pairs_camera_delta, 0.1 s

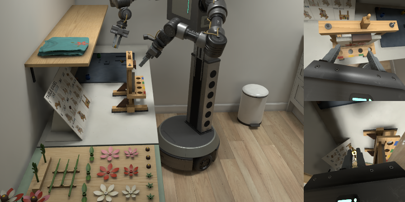R -234 -355 1883, -30 94 13, 93 26 27, 13. L -50 -228 1686, -62 60 52, 22 -50 84, 82. Base. Camera 1734, 1 -86 -51

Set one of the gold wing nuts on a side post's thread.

R: position x=+38 y=+2 z=-46 rotation rx=+8.7 ry=+5.4 rz=-5.1 grip=-7 | L: position x=+1 y=-1 z=+0 | base forward=+0 left=+0 turn_left=+0.0
